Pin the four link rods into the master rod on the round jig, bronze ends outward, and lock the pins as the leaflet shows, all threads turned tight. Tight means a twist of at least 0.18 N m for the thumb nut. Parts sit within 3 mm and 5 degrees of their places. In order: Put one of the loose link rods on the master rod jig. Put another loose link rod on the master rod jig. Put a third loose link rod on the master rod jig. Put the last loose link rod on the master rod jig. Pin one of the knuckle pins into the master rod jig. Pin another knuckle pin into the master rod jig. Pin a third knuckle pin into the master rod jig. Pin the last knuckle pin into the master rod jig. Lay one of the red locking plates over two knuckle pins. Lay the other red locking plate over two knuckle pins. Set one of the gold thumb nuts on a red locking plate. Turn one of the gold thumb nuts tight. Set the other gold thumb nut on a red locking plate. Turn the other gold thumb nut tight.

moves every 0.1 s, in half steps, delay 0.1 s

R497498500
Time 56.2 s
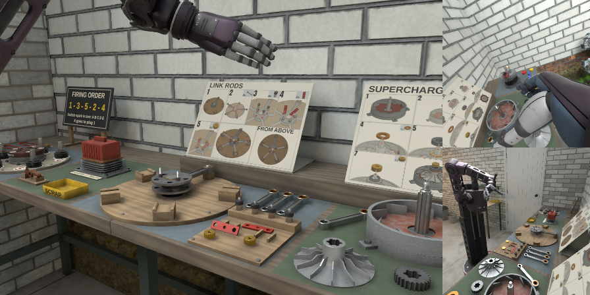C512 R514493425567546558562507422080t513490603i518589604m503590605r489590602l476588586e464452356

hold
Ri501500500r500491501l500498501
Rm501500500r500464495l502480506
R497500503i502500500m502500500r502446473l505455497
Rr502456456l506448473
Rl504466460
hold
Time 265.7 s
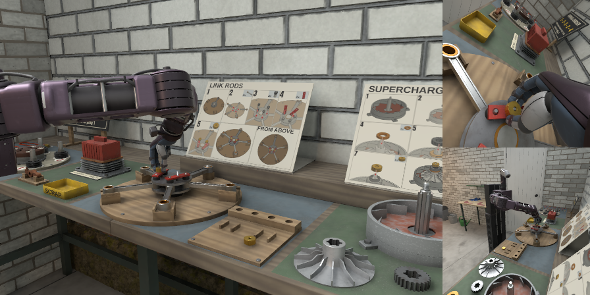C512 R454574518500600500442500582016t509525604i521553605m504555605r492534549l482535544e474512437

hold
hold
R499498502501520498500t510525490r500501499e497472500
R499498502500540497500
R499498502498554499500e490440502
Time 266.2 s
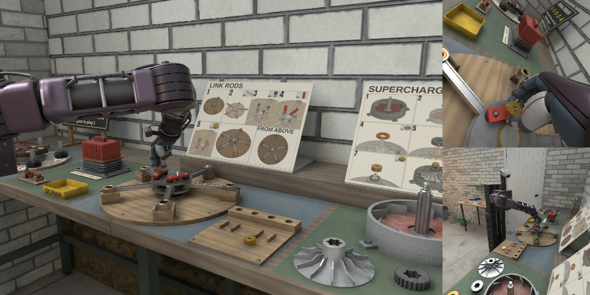C512 R454574518500600500456500590016t510525604i521553605m504555605r492535547l482535543e474507436

R499498502498554499500e490456505
R498498499500554500500t507522492i497489496m501490496r499501500e494474500
R497498500500552500500t506518494i497491497m501492497e498490499
R497498500500554500500
R497498500500552500500i497490497
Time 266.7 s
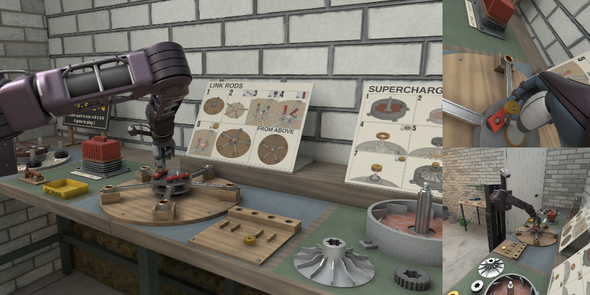C512 R454574518500600500497500600017t513525604i521554605m505554605r491536547l482535543e473501437

R497498500500536500500t506519493m500491496
Rt506522492i497488496m500489495
R497498500500504500500t506524490i497487495
Rt506525490i497486495m500488495
hold
R497498500500512500500
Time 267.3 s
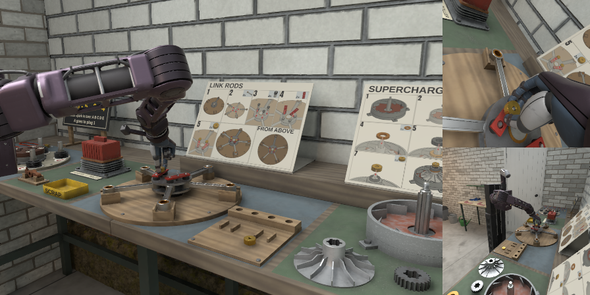C512 R454574518500600500512500599016t512525604i520554605m504554605r491536547l482535543e473503437

R497498500500534500500
R499498502500552500500
R500498500500560500500e494508526
R500498500501562498500
R500498500501562498500
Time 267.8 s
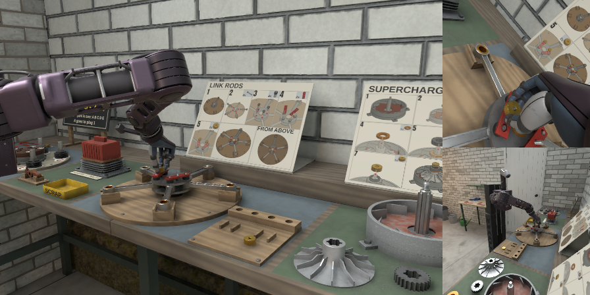C512 R454574518500600500548500588016t511525604i521553605m504554605r491536547l482535543e472505441

R500498500500550500500t509525489m500488494
R500498500498528499500
hold
hold
R501496498500502500500
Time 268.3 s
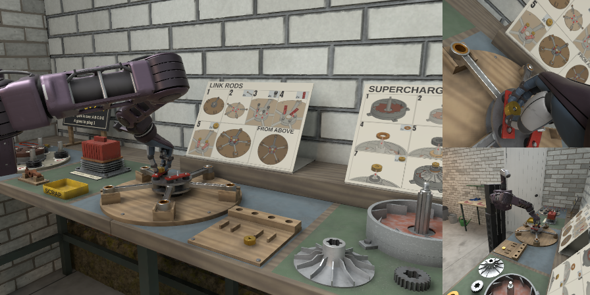C512 R454574518500600500566500575016t510525604i521553605m505554605r491536547l482535543e471506445

hold
R501498498500504500500t511526489
R501498498500518500500e493496515
R501498498500532500500e485484527
R501498498500528500500
R501498498498516499500
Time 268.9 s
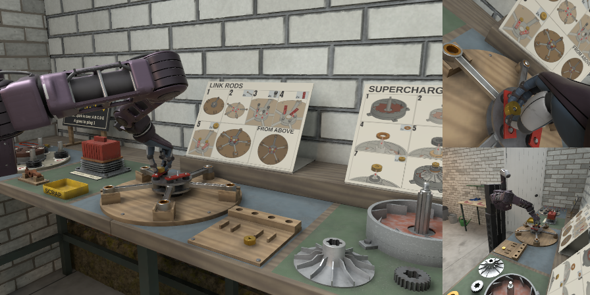C512 R453574518500600501576500565016t510525604i521553605m505555605r491536547l482535543e469504449

Rt512526489m500487494
hold
hold
R501498498500516500500e491486513
R501498498500530500500e481474528
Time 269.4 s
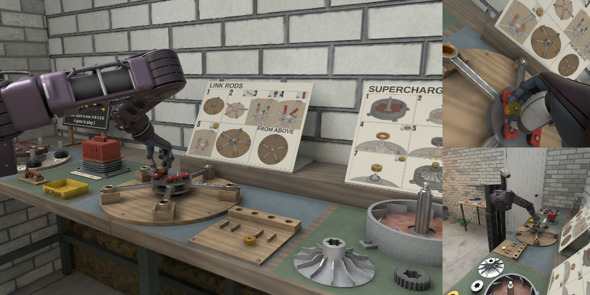C512 R453574518500600500577500564016t511525604i521553605m505555605r491536547l482535543e469504449

R501498498500540500500e473468538
R501498498499540502500e472470536
R503498497499528502500t513526489i497487495
hold
hold
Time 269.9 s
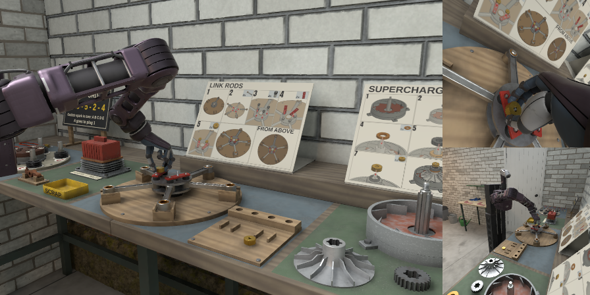C512 R453574518500600500590500543016t511525604i521552605m505555605r491536547l482535543e464498456

hold
Rt508514496i498494498m500493497
Rt499500500i499500500m500499500e493488505
Rt500498500i500502500m500502500
R501498496498502499500t501496500i500505500m500504500
Rt502491500i500510500m500510500r500500501l500500501
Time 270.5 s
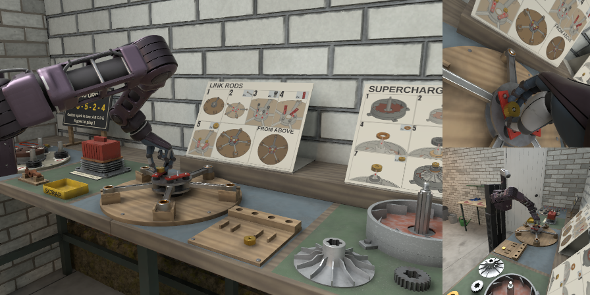C512 R454574518500600500591500542021t510522604i522554605m505556605r491536547l482535543e463497457

Rt502491500i499511500m500507500r500500503l500500503
Rt501494500i499507500r500499503l500499503
Rt501499500i499502500r500498505l501498505
Ri499500500r500499503
Rr500500503l500500502
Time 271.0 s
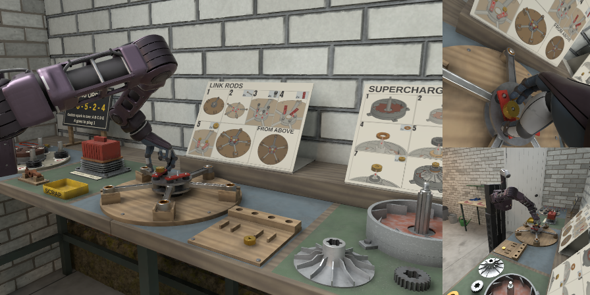C512 R454574518500600500591500542037t512514604i521564605m505564605r491535552l482534547e463497457

Rr500500502l500500501
R497498500l500500501e495490503
R497484500l501499502e492476501
R497456500r500500501l501500501e492464491
R518442497507496495500e503464469
R556450490519490484500r500499501e521478444
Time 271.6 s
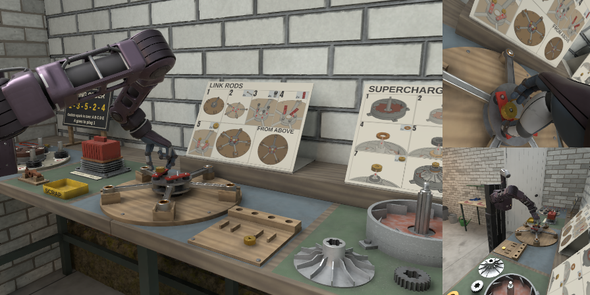C512 R454569518500600500591500542037t512515604i520564605m505564605r491534555l482533550e462491455

R592474479526482475500e543508419
R612496464529478469500
R613512444524476468500e559558379
R605518426518476470500e554578357
R591518409509478471500e541594341
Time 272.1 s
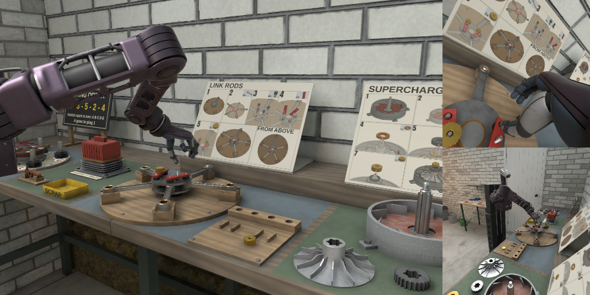C512 R478566511519596520581473553037t512515604i520564605m505564605r491534555l482533550e474499430

R581516396502480473500e520592335
R572514388494482476500e498566346
R567516384488482480500e480550354
R560514383483482486500e467534364
R557516381481480492500e456528370
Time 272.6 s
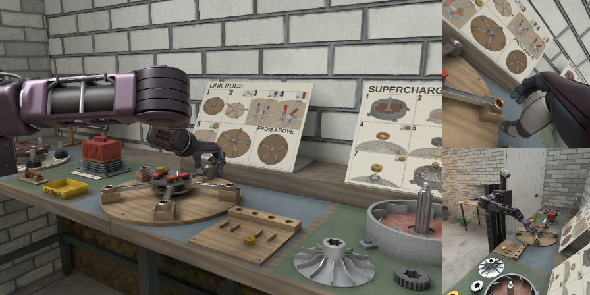C512 R497570485533592522564461566037t512515604i520564605m505564605r491534555l482533550e473515394

R554514381479480500500e448520382
R554514378476480506500e447518399
R549514381474478515500
R544514387476478522500
R536514394478478529500
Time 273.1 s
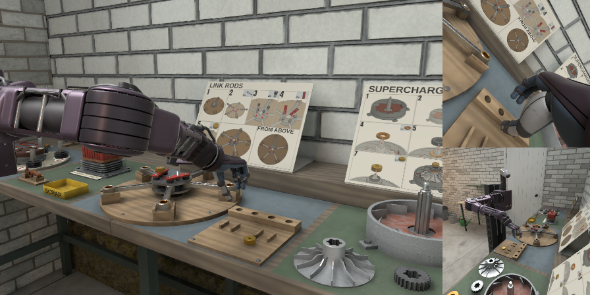C512 R509574456526596510553477582037t512515604i520564605m505564605r491534555l482533550e461518371

R529518398481478534500
R520522409484478537500
R511536438489484528500
R502540473495490515500
R498532496
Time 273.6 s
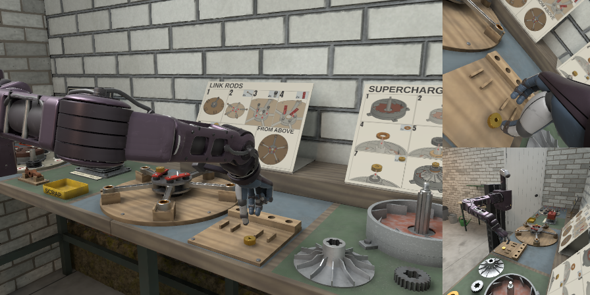C512 R515579436502600501543498590037t512515604i520564605m505564605r491534555l482533550e459519369

hold
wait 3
R499498502
hold
R497496503
hold
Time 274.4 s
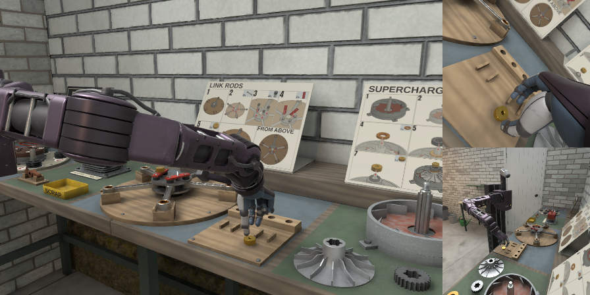C512 R515583435500600500542500591037t512515604i520564605m505564605r491533555l482533550e460519370

R497498503
hold
hold
R497516500
R496532502
R496542502
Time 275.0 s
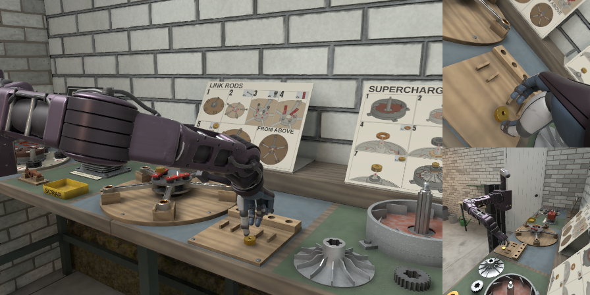C512 R514584435500600500542500591037t512515604i520564605m505564605r491533555l482533550e460519370

R497536500
R497524500
hold
Rm500503502
hold
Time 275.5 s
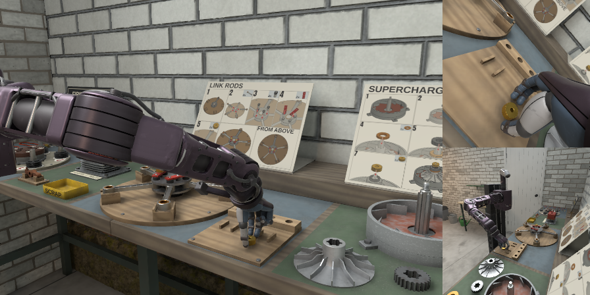C512 R514589435501600501542499591035t512515604i520564605m505562604r491533555l482533550e462520372

hold
Rt500505500i500495500m500498502
hold
Rt500505500i500495500m500497501
Rt500504500i500496500m500496501
Rt500504500i500496500m501496500
Rt500504500i500496500m501496500
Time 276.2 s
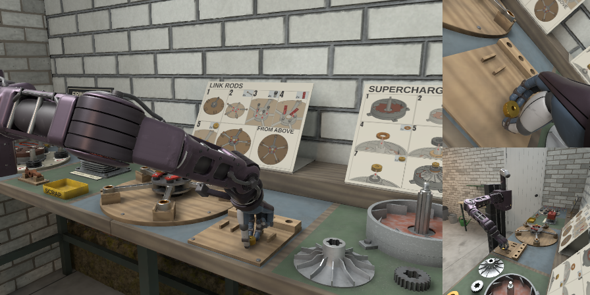C512 R514591435500600501542499591025t512520604i520559605m505557605r491533555l482533550e462520372

Rt500504500i500495500m501495500
Rt500499500i500495500m500501500
Rt500503500i500499500m500500499
Rt501508498i499499499m500498499r500500499l500500499
Rt501510497r500500497l500500498
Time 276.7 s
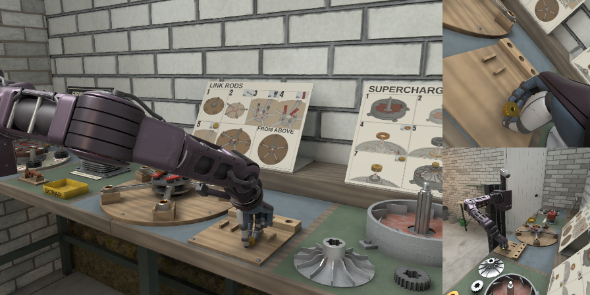C512 R514591435500600500542500591020t512521605i520554606m505554604r491533555l482533550e462520372

Rt501508498i499498499
Rt500507498i500495499m500496499l501500498
R499498502t500507499r500500498l501500498
R499482502r500500498
R499454502
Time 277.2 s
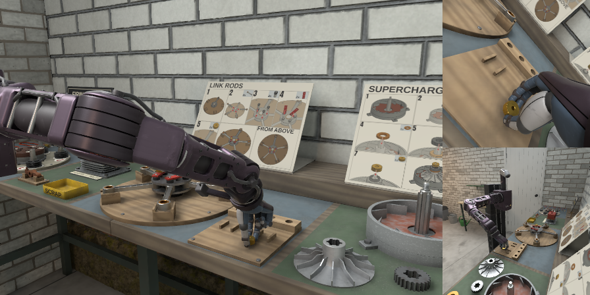C512 R514591435500600500542500591018t513523604i520555605m505554605r492533552l482533547e462520372

R492422509500496494500r500500498l500500498
R483400523500486487500
R469394545502472476500t501509498i499496499r500501498
R454402569506456463500t501510498m499496499l500501499
R437418589506444456500t501511497i499495499m499495498r500501499l500501499
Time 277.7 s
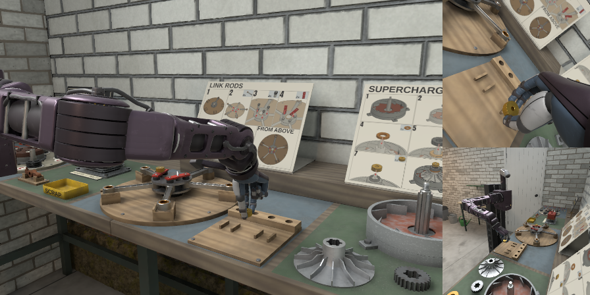C512 R511571441511599502531495595018t513523605i520555605m506553605r492534549l482533545e458519367

R427434601504434456500r500501499l500501499
R422452607500430463500m500495498r500501499l500501499
R421468611498428472500i499494498r500501499l500501499
R423482615494426482500
R423494618489426491500e555460599
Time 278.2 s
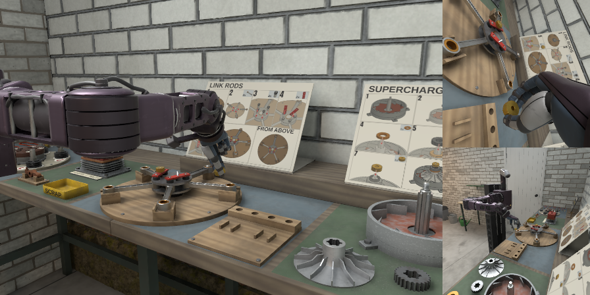C512 R495558465536592517474492596018t513523604i520555605m505553605r492535548l482535543e465515377

R424502619483426499500r500501499e556460622
R427506619476426506500t500509498i499495499m500496499e551464646
R430510619470426517500t500508498i499496499e542478673
R435512616464428524500t500509498i499495499
R440514604463436528500t500510497m500495498
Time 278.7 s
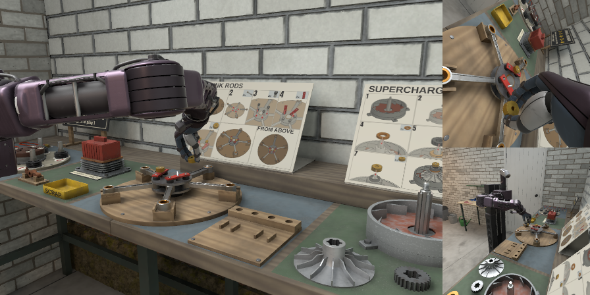C512 R478559493520596518423504564018t513523604i520555605m505553605r492536547l482535543e476508413

R446520588467446527500
R461528561475464520500i499494498
R478542531487482510500
R491540508495494503500
R498524499t501507498i500497499m500497498
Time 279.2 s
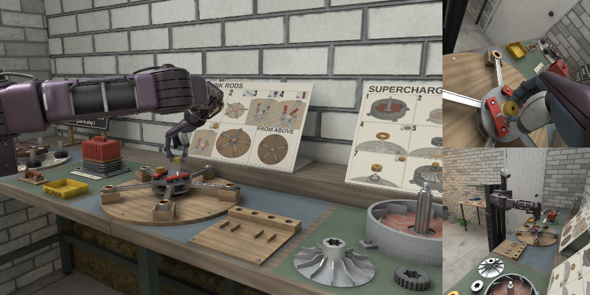C512 R468565508500600500406500535018t512523604i520555605m505553605r492536547l482535543e473513440

R498506499m500497499
Rr500500501
Ri499496499
hold
hold
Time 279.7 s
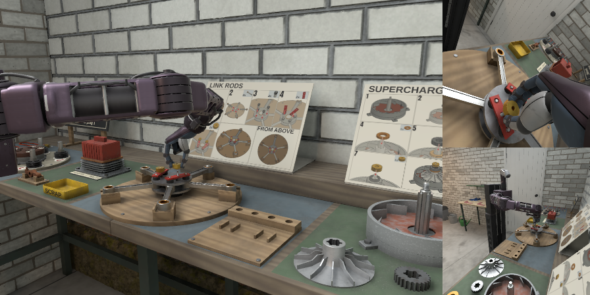C512 R468568508500600500406500534018t513523604i520555605m505553605r492536548l482535543e473515441

R498498499
R500498497
hold
hold
hold
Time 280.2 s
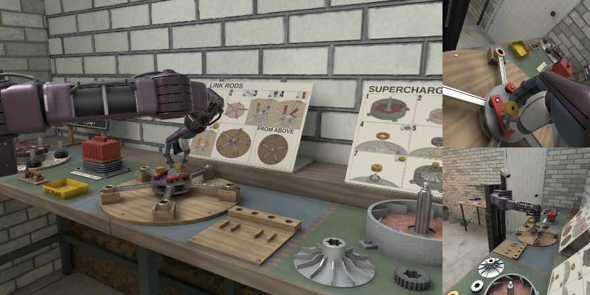C512 R468568508500600500406500534018t513523604i520555605m505553605r492536548l482535543e473515440

R496506502t500509498i500495499m500495498l500499501
R496512505t500510498e498500506
R496518505r499500499l501500500
R497516503i499495499
R496516499l500501499
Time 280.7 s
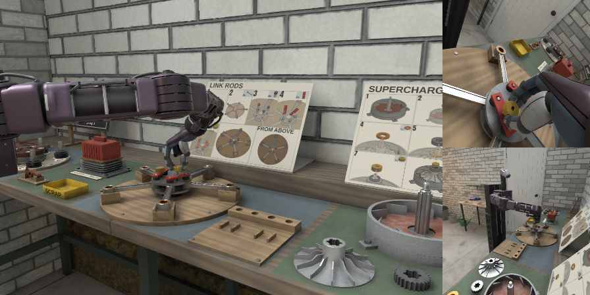C512 R468571509500600500406500534018t512523604i520555605m505553605r491536548l482535543e473515441

R495514496500506500500
R497508497498546499500
R497504497498590499500t502512497m500495498e517474425
R498502496501616498500t503513497i499495499m500494498
R498502496501618498500t504516496i499493498m499493497
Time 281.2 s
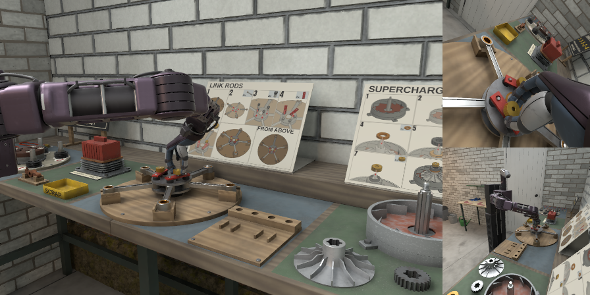C512 R468573508501600499424501565018t511523604i520554605m506553605r491536547l481536543e475514435

R497502497502598501500t504515496e498440462
R496502499502572501500
R496502499502554501500
R494502500500548500500e478426523
R496502499500548500500e469418539
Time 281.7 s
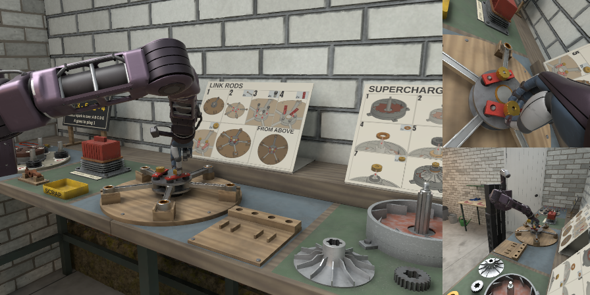C512 R468573508501600500485500599017t511524604i520554605m505553604r491536547l481536543e473497427

R496502499499546502500e470432538
R494502498499546502500e488474514
R494502498499546502500
R496502499500548500500e521546476
R496502499501548498500t506514496e521556481
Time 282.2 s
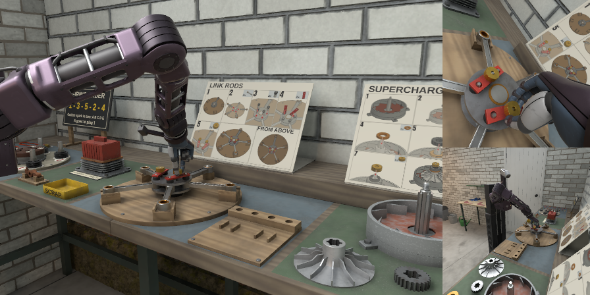C512 R468573508500600499522501598017t510524604i520554605m504553604r491536547l481536543e471492430

R496502499501556498500e520560486
R496502499500580500500
R494502500500606500500
R496502502500624500500e481504587
R493502502500628500500e459472612
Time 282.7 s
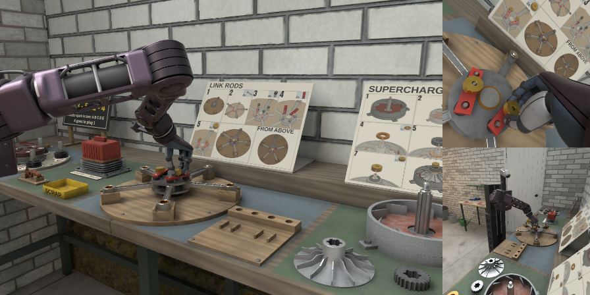C512 R468573508500600500580500561017t513524604i520555605m505553604r491536547l481536543e473501436

R496502502498628499500e436442624
R496502502498628499500e417438629
R497502500498628499500e418460614
R497502503500618497500e433488590
R497502503500578497500
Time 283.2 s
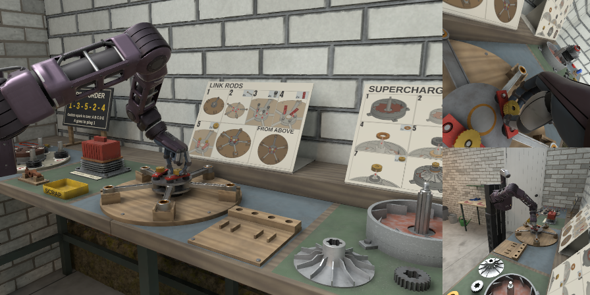C512 R468573508500600500593500464017t513524604i520555605m504553604r491536547l481536543e457490462

R499502502498536499500
Rt502514496i498491497m501494498
R499502502
hold
R499502502500496500500t501507498i500496499m500497499
R499502502500490500500t501500500i501500500m499500500
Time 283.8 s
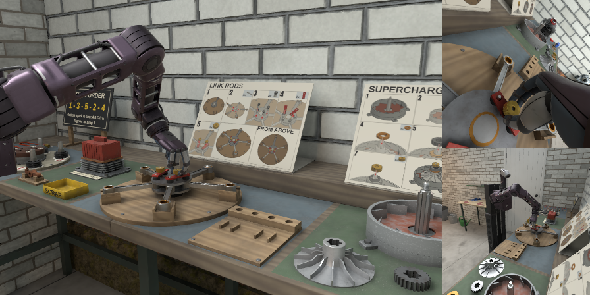C512 R468573508500600499587500450017t513523604i520554605m506553604r491536547l481536543e455491465

R499502502500462500500t500498500i500503500m499502500
R499502502500422500500t500496500i500505500m499504500e513470464
R499500502500390500500
R496498499502376501500i500502500e554496412
R494498500502374501500m500502500r500500501l500500501e582540383
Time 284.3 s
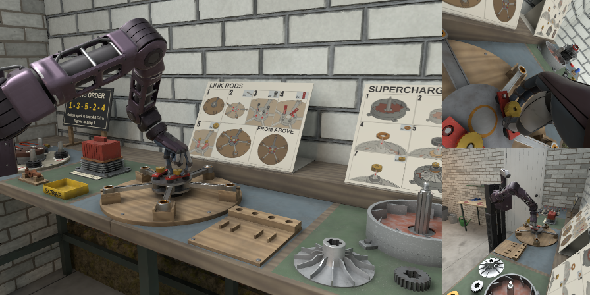C512 R468573508500600499600500501026t513519604i520559605m504557604r491536547l481536543e460487455

R496498499502376501500m501502500r500499504l501498504e588572363
R500498500502376501500r500499503e573584362
R501496498501378498500m501501500r500500503
R500496500501388498500r500500502
R498498499500408500500l500500501
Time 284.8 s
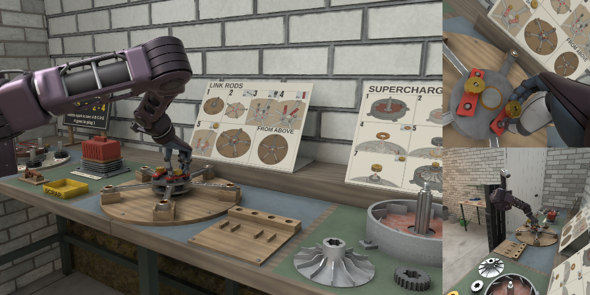C512 R468573508500600499551501586027t513519604i520559605m505559605r491535551l482534547e474500428

R499498502502426501500r500500502l500499502
R500498500502434501500e499492492
R502498501502434501500l500500501
R500498503500432500500r500500501l501500501
R499498502501432498500l501500501
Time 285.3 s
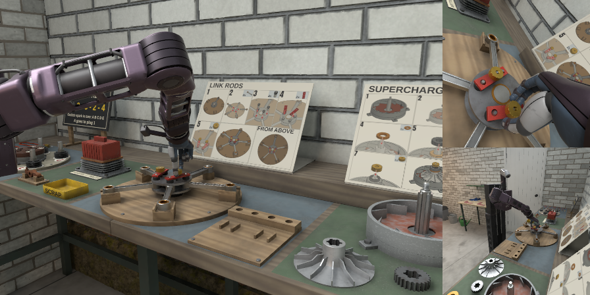C512 R468573508500600499493501600028t513519604i520559605m505559605r491535553l482533549e475501426

R497500500500426500500
R496500499500410500500r500499501l500500501
R496498499500392500500e498558548
R497498500502380501500
R496496502502386501500r500499501
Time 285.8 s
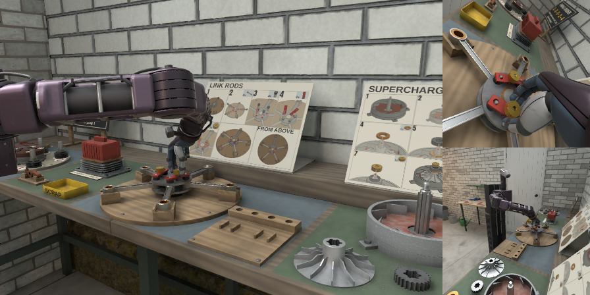C512 R468573508500600499437501577028t513519604i520559605m505559605r491534554l482533550e476513429

R494498500502422501500
hold
hold
R498498499
Rt500501500i500499500
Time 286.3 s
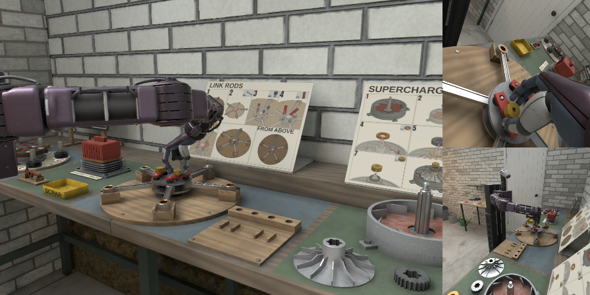C512 R468573508499600500406499534028t513519604i520559605m505559605r491533555l482533550e473519440

R499500502498502499500t500505500i500496500m500496500
R499500502498506499500i500496500
R499500502498512499500t500505500i500495500
R500500500501520498500t500499500i500495500m500496500
R500500500501546498500i500501500
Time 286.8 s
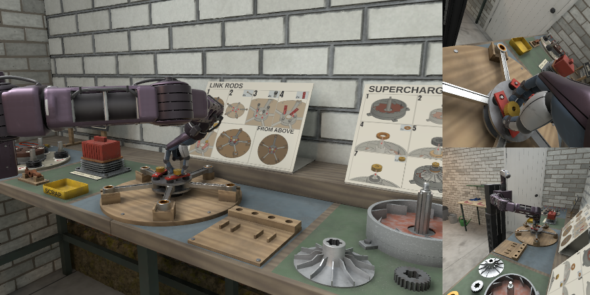C512 R468573508500600499408500539021t513522605i520556605m505556605r491533555l482533550e474518439

R500500500501582498500t500502499i499499499m500501500e514476431
R498500499500608500500t501509498i499495499m500498499r500500499l501500499
R498498499500612500500t501516496i499491498m499495498r500500497l501500498
R497498500500604500500t502518495i499489497m499491497
R496498502503590500500l501500498e492426482
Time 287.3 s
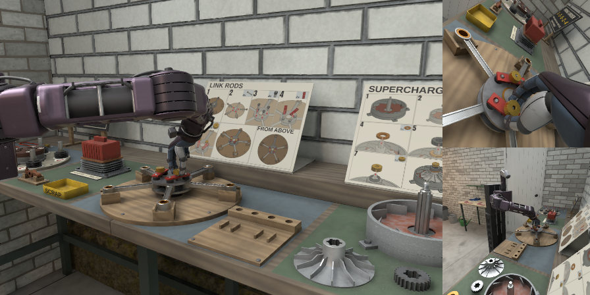C512 R469573508501600499455501589019t512524604i521555606m505555605r491533554l482533549e476509425

R497498500503578500500i498489497r500500498l501500498e487428500
R496498499502572501500r500500498e492458503
R494498500499576502500r500500498l500500498e501506498
R496498502500586500500t504518495i498490497r500500498l500500498e508536497
R499498502501596498500
